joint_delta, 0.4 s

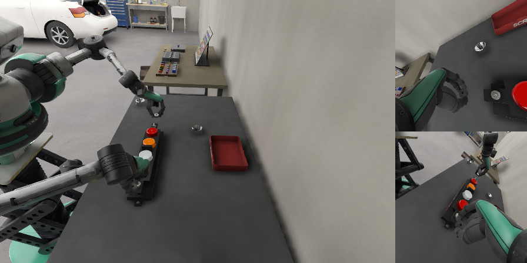R joints 107 57 -91 84 127 -80 -68, 528 -223 116, 0 0 -100, -6 100 0, 16, tips 14 32 123, 24 61 124, 6 65 125, -10 43 56, -22 41 51. L joints 129 59 -120 118 63 -78 92, 528 251 78, -1 1 -100, -87 -50 0, 15, tips 15 -31 124, 24 -62 125, 6 -61 125, -10 -43 56, -22 -42 51. Torso joints 199. Base. Camera 690 -605 596, 5 81 -58, 100 -2 5

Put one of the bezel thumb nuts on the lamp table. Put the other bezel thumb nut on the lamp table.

R496581496583445605655485t502516495i499495498m500490496r500499500l500500500 L463564481517446641344485t503475490i497514494m500511495r500500500l501501501 B500500500
